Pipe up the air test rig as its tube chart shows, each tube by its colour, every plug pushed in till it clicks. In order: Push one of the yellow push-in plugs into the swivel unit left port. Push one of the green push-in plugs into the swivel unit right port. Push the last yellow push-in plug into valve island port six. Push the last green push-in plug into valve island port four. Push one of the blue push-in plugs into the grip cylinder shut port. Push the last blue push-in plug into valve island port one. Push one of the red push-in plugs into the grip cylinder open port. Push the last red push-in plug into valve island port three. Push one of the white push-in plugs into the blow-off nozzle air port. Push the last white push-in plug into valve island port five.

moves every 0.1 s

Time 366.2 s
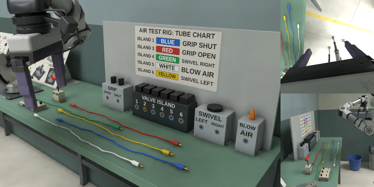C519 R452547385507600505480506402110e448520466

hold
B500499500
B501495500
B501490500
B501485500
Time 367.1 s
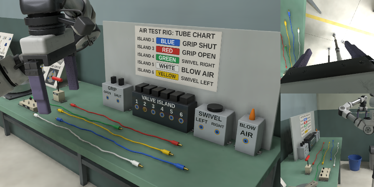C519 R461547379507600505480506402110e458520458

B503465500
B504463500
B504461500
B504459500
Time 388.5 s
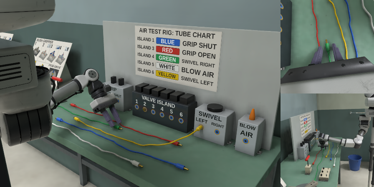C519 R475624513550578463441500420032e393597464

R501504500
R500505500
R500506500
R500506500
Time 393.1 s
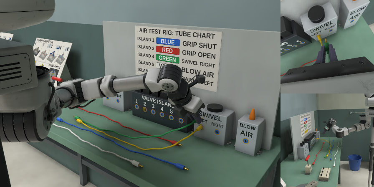C519 R552601469546578542567500425013e445577480

R531528498501486499500
R525531505500491500500
R518527509500496500500
R511521509
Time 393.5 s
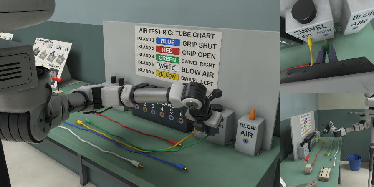C519 R563612470540578549577500436013e459581477

R505512506
hold
hold
hold
R500500501
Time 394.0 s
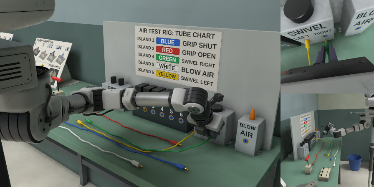C519 R565616472540578549577500436013e459582476

R502500503
R503500505
R503500505
R503500504
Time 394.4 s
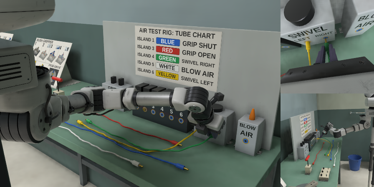C519 R566616474540578549577500436013e459582476

R503500504
R503500504
R504500505
R504499506
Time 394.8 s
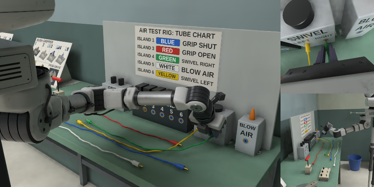C519 R568617475540578548577500436013e460582476

R504499506
R504499506
R504499506
R504499508
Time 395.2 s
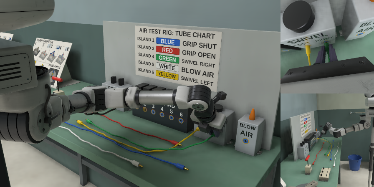C519 R569617476539579548577500436013e461581476

R505500509
R505500509
R502500504
R500499502
